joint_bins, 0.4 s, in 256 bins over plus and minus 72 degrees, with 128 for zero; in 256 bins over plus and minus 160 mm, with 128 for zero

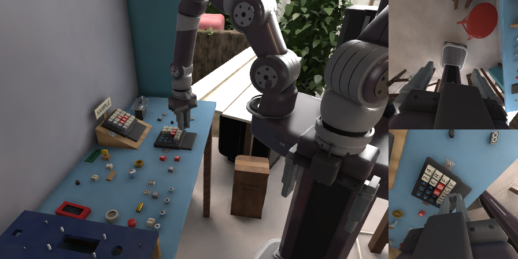R joints 84 30 26 112 -1 13 19, 94 -510 64, -1 1 -100, -98 21 1, 17. L joints -26 0 20 115 0 45 26, 331 56 250, 0 0 -100, 0 -100 0, 94. Torso joints 742. Base. Camera 690 123 585, -61 -59 -53, -69 72 -1

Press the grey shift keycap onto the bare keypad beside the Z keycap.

110 128 129 129 128 125 214 33 128 128 128 128 128 128 128 255 128 128 128 128
